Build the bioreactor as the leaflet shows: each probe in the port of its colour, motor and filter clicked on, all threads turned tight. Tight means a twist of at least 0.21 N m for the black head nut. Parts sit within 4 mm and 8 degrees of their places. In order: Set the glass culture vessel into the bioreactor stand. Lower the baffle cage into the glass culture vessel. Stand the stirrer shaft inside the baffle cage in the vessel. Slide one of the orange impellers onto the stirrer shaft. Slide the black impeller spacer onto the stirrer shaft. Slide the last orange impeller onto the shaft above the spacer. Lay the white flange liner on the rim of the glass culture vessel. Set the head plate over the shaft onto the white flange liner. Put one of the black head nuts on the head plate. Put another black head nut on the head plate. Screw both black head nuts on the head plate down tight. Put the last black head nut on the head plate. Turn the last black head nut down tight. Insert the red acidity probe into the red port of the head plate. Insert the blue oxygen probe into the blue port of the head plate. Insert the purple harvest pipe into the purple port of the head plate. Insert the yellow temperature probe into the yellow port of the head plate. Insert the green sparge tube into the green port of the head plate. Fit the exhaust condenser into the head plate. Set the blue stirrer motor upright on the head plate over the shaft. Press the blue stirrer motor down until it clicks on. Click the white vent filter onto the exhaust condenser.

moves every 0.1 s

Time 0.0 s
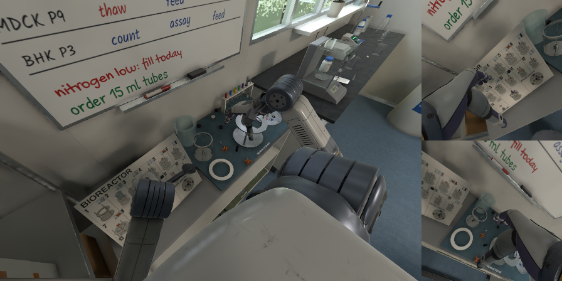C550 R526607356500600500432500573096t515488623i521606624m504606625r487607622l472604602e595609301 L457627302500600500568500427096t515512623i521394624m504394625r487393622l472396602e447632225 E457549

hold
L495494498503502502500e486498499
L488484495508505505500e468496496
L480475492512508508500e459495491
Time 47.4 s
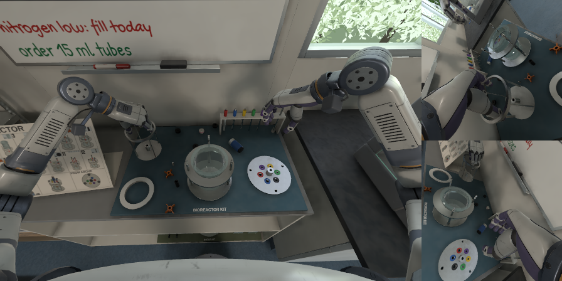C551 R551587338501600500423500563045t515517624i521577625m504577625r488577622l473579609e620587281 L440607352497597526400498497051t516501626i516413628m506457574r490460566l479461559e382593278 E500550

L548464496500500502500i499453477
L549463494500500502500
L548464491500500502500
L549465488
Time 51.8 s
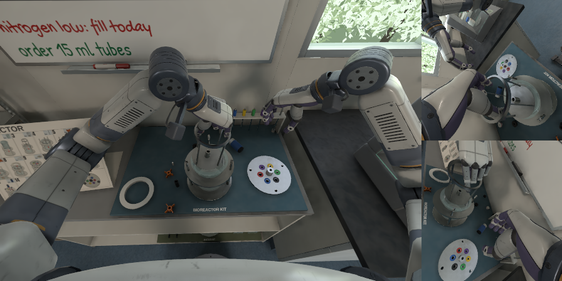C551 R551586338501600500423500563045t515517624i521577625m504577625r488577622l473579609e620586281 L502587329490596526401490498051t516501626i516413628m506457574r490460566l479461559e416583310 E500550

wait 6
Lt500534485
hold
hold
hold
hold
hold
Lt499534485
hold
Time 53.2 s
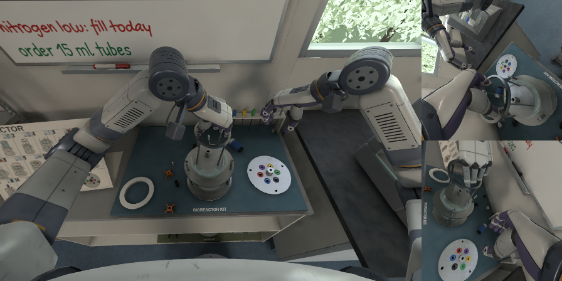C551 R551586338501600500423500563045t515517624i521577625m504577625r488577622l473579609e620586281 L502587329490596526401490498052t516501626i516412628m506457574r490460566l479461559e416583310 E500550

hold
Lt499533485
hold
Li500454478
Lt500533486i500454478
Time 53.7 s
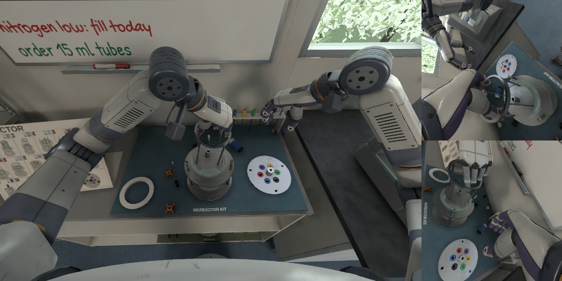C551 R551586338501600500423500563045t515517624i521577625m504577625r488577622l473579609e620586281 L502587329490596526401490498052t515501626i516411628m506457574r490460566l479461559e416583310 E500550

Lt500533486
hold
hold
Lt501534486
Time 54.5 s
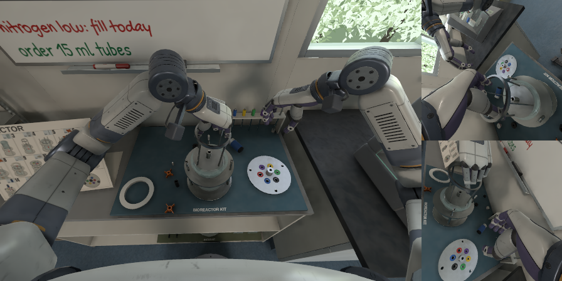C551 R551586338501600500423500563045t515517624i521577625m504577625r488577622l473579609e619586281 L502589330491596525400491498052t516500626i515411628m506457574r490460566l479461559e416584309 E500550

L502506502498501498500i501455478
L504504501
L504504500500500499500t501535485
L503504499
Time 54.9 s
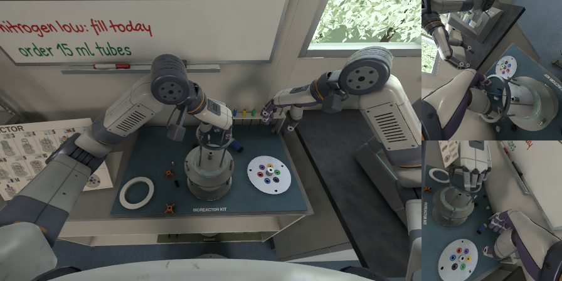C551 R551586338501600500423500563045t515517624i521577625m504577625r488577622l473579609e620586281 L503591330493597524400493499052t516501626i516411628m506457574r490460566l479461559e416586309 E500550

L500506499500500498500
L498506500500500497500t501534485
L495508500500500495500
L493509500500500493500
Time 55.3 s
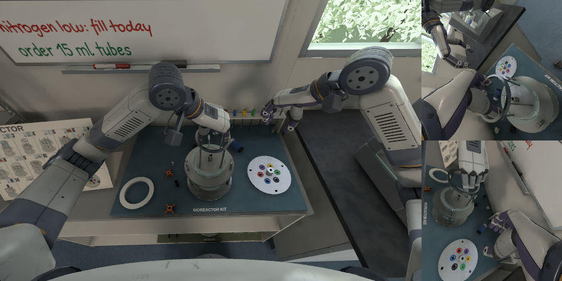C551 R551586338501600500423500563045t515517624i521577625m504577625r488577622l473579609e620586281 L502594330497597524400497498052t516501626i516411628m506457574r490460566l479461559e413589306 E500550

L491511500500500492500t501533486i500455478
L492509500500500493500
Li500455478
hold
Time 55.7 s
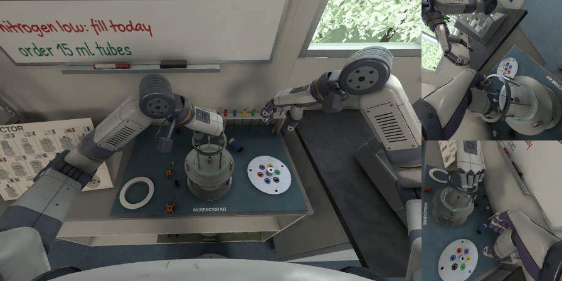C551 R551586338501600500423500563045t515517624i521577625m504577625r488577622l473579609e620586281 L500597330504597523400504499052t516500626i516411628m506457574r490460566l479461559e408594301 E500550

Li500455478
hold
L500499499t501533486
hold
hold
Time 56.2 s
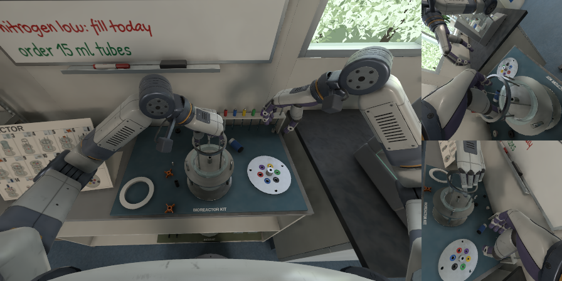C551 R551586338501600500423500563045t515517624i521577625m504577625r488577622l473579609e620586281 L500597330504597523400504499052t517501626i515411628m506457574r490460566l479461559e408594301 E500550

Lt500532487
hold
hold
hold
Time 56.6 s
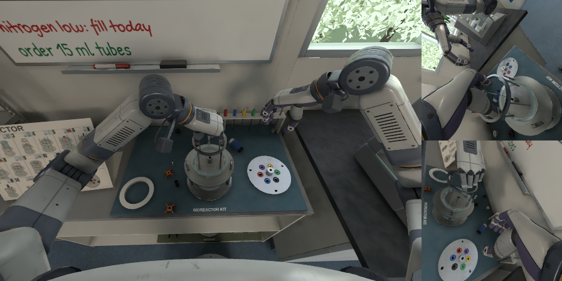C551 R551586338501600500423500563045t515517624i521577625m504577625r488577622l473579609e620586281 L500597330504597523400504499051t516499626i515411628m506457574r490460566l479461559e408594301 E500550

hold
Lt501533487
hold
Lt502533487
hold
Lt501533487
Lt501532487i501455478
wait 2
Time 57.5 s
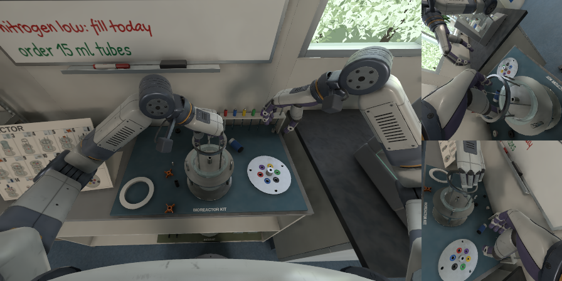C551 R551586338501600500423500563045t515517624i521577625m504577625r488577622l473579609e620586281 L500597330504597523400504499050t517499627i516411628m506457574r490460566l479461559e408594301 E500550

Lt503533487
Lt502532488
hold
Lt502533488
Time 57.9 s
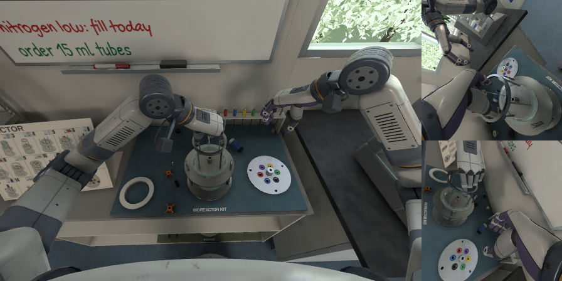C551 R551586338501600500423500563045t515517624i521577625m504577625r488577622l473579609e620586281 L500597330504597523400504499050t518499627i516411628m506457574r490460566l479461559e408594301 E500550

Lt501533488
Lt500534488
Lt499535487
Lt499536486i500455478
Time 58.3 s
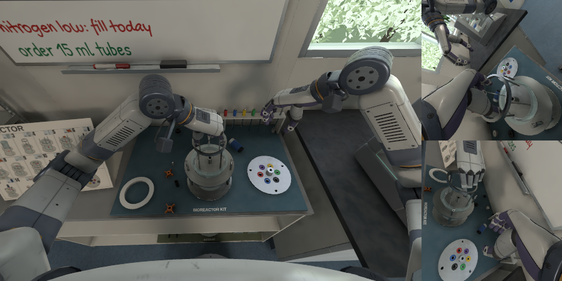C551 R551586338501600500423500563045t515517624i521577625m504577625r488577622l473579609e620586281 L500597330504597523400504499049t518497627i516411628m506457574r490460566l479461559e408594301 E500550

Lt500536486
Lt500536485
Lt500536485
hold
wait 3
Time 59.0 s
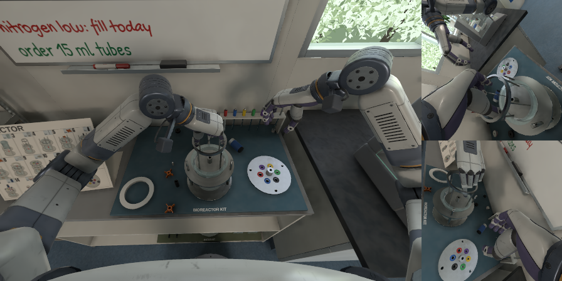C551 R551586338501600500423500563045t515517624i521577625m504577625r488577622l473579609e620586281 L500597330504597523400504499051t517499626i516411628m506457574r490460566l479461559e408594301 E500550

hold
hold
Lt500537485
hold
hold
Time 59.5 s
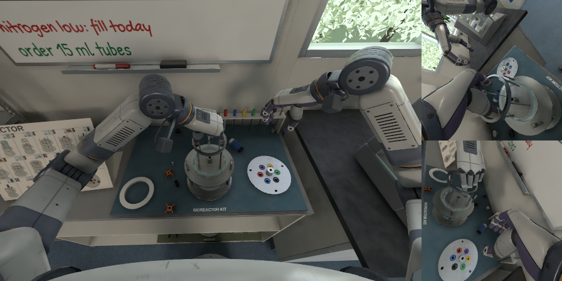C551 R551586338501600500423500563045t515517624i521577625m504577625r488577622l473579609e620586281 L500597330504597523400504499049t516497627i516411628m506457574r490460566l479461559e408594301 E500550

hold
hold
Lt501539484
hold
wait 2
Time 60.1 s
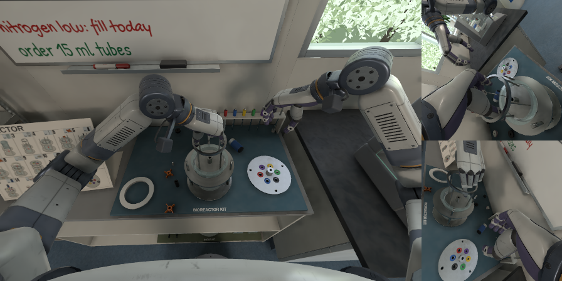C551 R551586338501600500423500563045t515517624i521577625m504577625r488577622l473579609e620586281 L500597330504597523400504499052t517501626i516411628m506457574r490460566l479461559e408594301 E500550

hold
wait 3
L500510500
L500521501
L500530501499499500500
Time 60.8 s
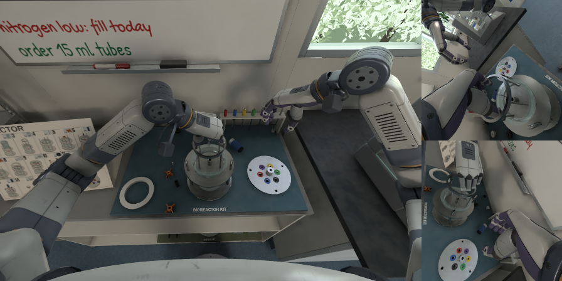C551 R551586338501600500423500563045t515517624i521577625m504577625r488577622l473579609e620586281 L500603330504597523400504499052t517501626i516411628m506457574r490460566l479461559e407596299 E500550

L500530501
L500531500t500535485
L500531500500499500500
L500531500i501455478
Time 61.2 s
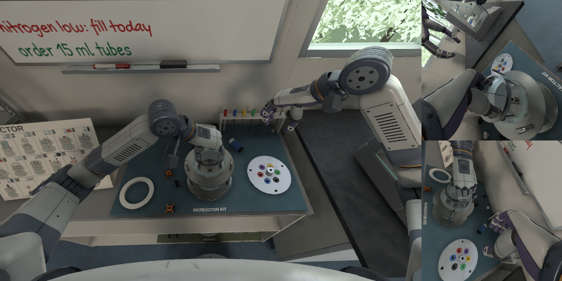C551 R551586338501600500423500563045t515517624i521577625m504577625r488577622l473579609e620586281 L500613330503597522400504497052t517501626i516411628m506457574r490460566l479461559e405601294 E500550

L500529501499499500500t500536485i501455478
L500527501i501455478
L499523501
L499517500500499500500t500538484
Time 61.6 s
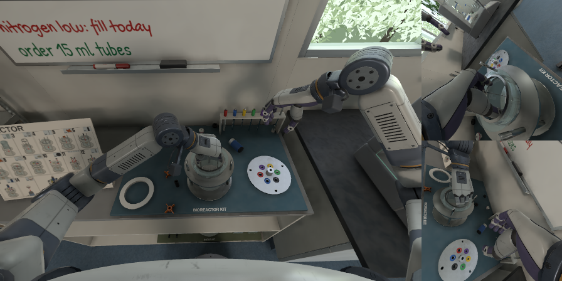C551 R551586338501600500423500563045t515517624i521577625m504577625r488577622l473579609e620586281 L500625331503598521400504496049t517498627i516412628m506457574r490460566l479461559e405605290 E500550

L500513500
L500507500
hold
Li500455478
Lt499503497i499489496
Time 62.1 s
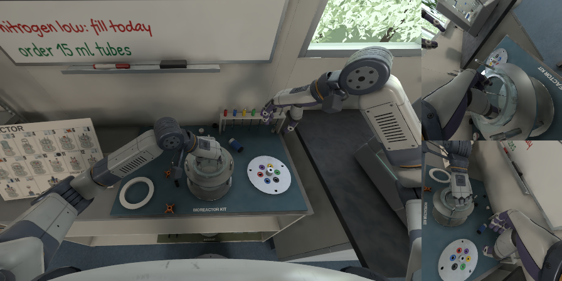C551 R551586338501600500423500563045t515517624i521577625m504577625r488577622l473579609e620586281 L499628331503598521400504496052t516501626i516411628m506457574r490460566l479461559e404606288 E500550

Lt498498498i499496497
Lt499499498i500498497
Lt498499498i499497497
L500500500t498495499i499500498
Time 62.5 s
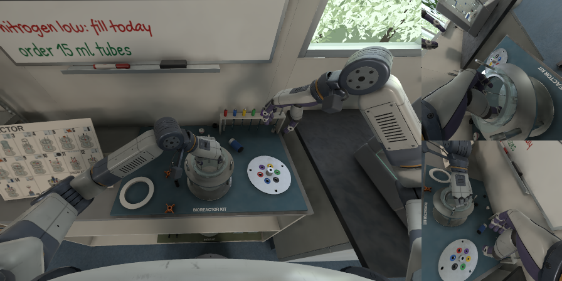C551 R551586338501600500423500563045t515517624i521577625m504577625r488577622l473579609e620586281 L500628331503598521400504496035t516487625i516419626m506457574r490460566l479461559e404606288 E500550

Lt499492499i499504499
Lt500497500
Lt500497500i500505500
Lt500497500i500505500
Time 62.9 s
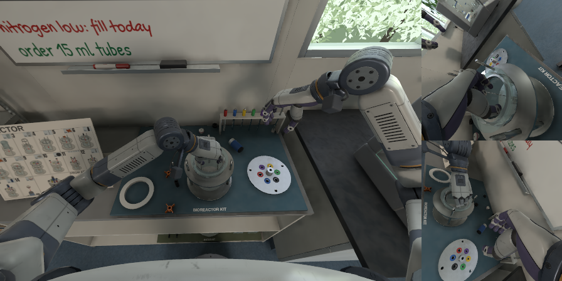C551 R551586338501600500423500563045t515517624i521577625m504577625r488577622l473579609e619586281 L500628331503598521400504496027t515482625i515424625m506457574r490460566l479461559e404606288 E500550

Lt500501500i500502500
Lt501482496i502517496m500500498r500500499l500500499
Lt500499500i500502500m500499500r500501500l501500500
Lt501483496i502516496m500500498r500500498l500500499
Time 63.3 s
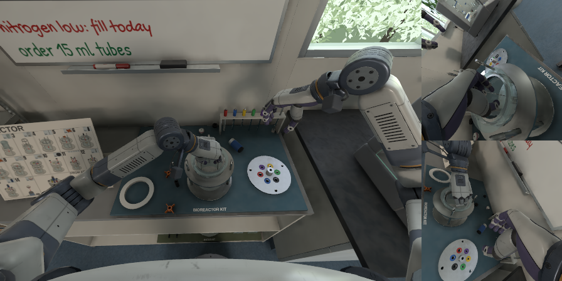C551 R551586338501600500423500563045t515517624i521577625m504577625r488577622l473579609e620586281 L500628331503598521400504496014t516473623i516433624m506456574r490460566l479461559e404606288 E500550

Lt499507502i499493502m500500501r500500501l500500501
Lt499506501
Lr500500501
hold
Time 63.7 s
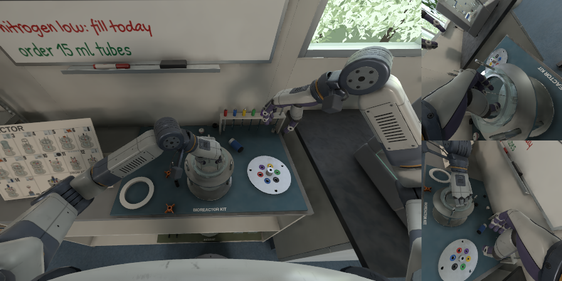C551 R551586338501600500423500563045t515517624i521577625m504577625r488577622l473579609e620586281 L500628331503598521400504496021t515478624i515428626m506457574r490460566l478461560e404606288 E500550

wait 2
Rt500497500i500504501m500502500r500499499
Rt500488501i501513502m500509501r500486494l501494500
Rt500478500i502521500m501520501r501467476l504474492
Rt500476499i502521499m502525500r502465457l507460470
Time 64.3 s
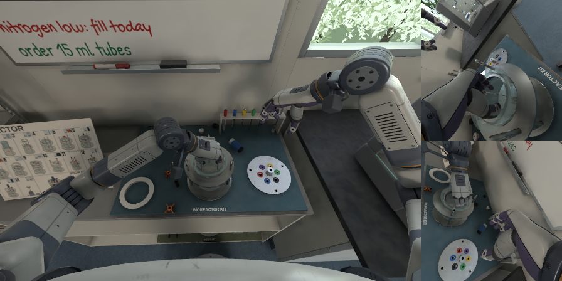C551 R551586338501600500423500563076t515501625i522594627m504591627r490552606l475561606e620586281 L500628331503598521400504496021t514478624i515428626m506457574r490460566l478461560e404606288 E500550

Rt500482498i502514498m502520499r500479454l505468456
Ri501508498r500496471l502486463
Rr501502489
Rr501501497
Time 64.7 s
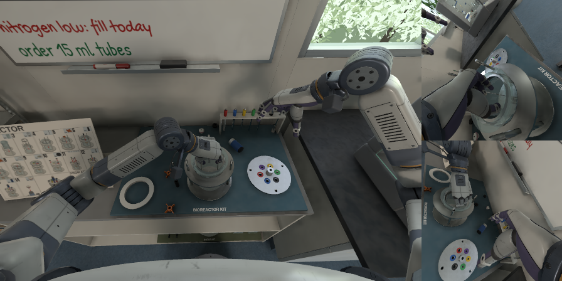C551 R551586338501600500423500563096t515488623i524605624m506606626r489541568l478538563e620586281 L500628331503598521400504496021t514478624i515428626m506457574r490460566l478461560e404606288 E500550

R501499502t500505501i500493501m500495500r501499498l500501496 L500497500
R505496510500502500500t500516501i500484501m500489500 L500486500
R511494520500503500500t500516501m500489500 L500471500
R519501535500506500500t500512500i500489500m500489500 L497456500500499500500
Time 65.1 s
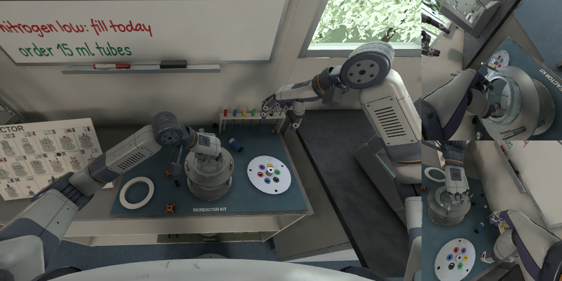C550 R553585343501600500424500565074t515503624i524590625m506595626r490540567l478539560e619586282 L500621331503598521400504496021t514478624i515428626m506457574r490460566l478461560e405605290 E500550

R525511546500507500500t500512500i500488500m500488500 L492448501499497500500
R528519552501508500500t500514500i500488500m500488500 L478451503497493499500
R529520553501508500500t500513500i500488500m500488500 L465459505496488499500
R529520554501509500500t500511500i500488500m500488500 L453467506494484499500
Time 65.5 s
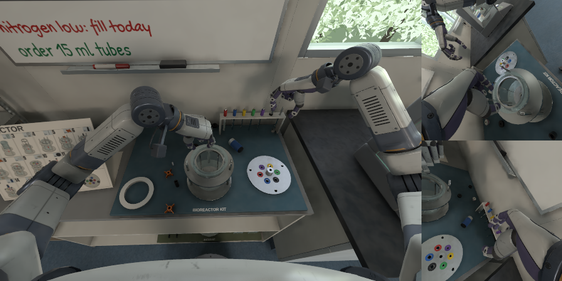C551 R562591360500600500430500572049t515516624i524577625m506582626r490540567l478539560e616586285 L492605331502598519401505487021t514478624i515428626m506456574r490460566l478461560e400597294 E500550

R528519554501509499500t500509500i500495500m500488500 L449472506494482499500
R529521554501509499500t500502500i500495500m500494500 L446474507494481499500
R529520554502509499500t500502500m500494500 L446475507494481499500
R529520553502509500500t500503499i500496499m500497499r500500499 L447475507493481499500
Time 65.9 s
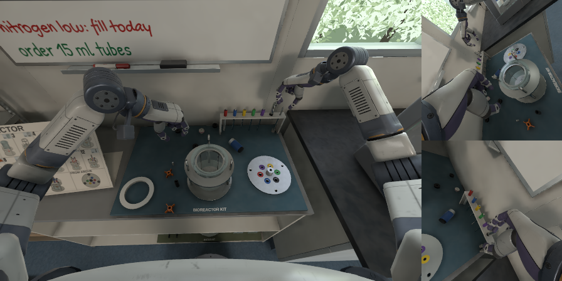C551 R575599383500600501440500580032t515523624i524569626m506570626r490540566l478539560e611585292 L470593334500599511408504460021t514478624i515428626m506456574r490460566l478461560e388590288 E500550

R528520553502508499500t502518496i499491498m500491497r500500498l501501498 L447475506493481499500
R526523549501507499500t501506499i500496499m500497499r500500499l501500499 L447475507494481499500
R522526541501506499500t501514496i499493499m500492498r500501498l501501498 L450477507494483499500
R514529526501505500500t499492502i501505501m500504502r500500501l500500501 L461490505495487500500
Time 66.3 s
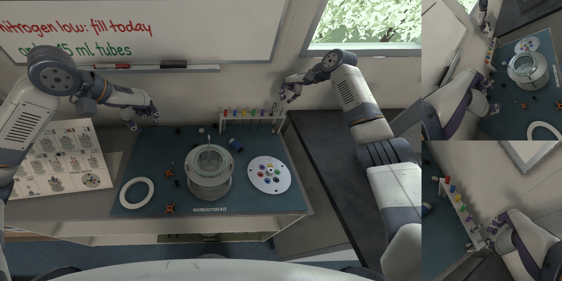C551 R584608400501600501448500585011t516536622i523562624m506563623r490540565l479539558e603581301 L450584336501600502421502439021t514478624i515428626m506456574r490460566l478461560e378582280 E500550

R507528513 L476504503497492500500
R502520504 L490509501499496500500
R501509501 L496505500
R500501500
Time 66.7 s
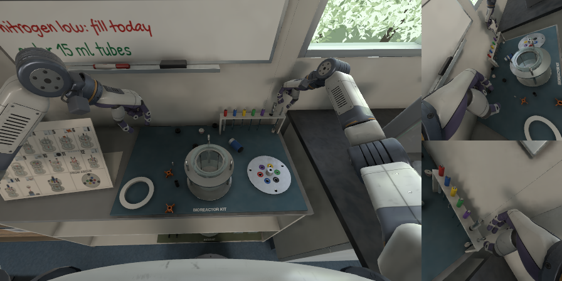C551 R585615402501600501449499586027t515526624i524568625m506569626r490540566l479539559e600583302 L445586337501600501424501435021t514478624i515428626m506456574r490460566l478461560e374581276 E500550

Rt500499500
hold
R500504499 L501500500
R501512498
R501519497
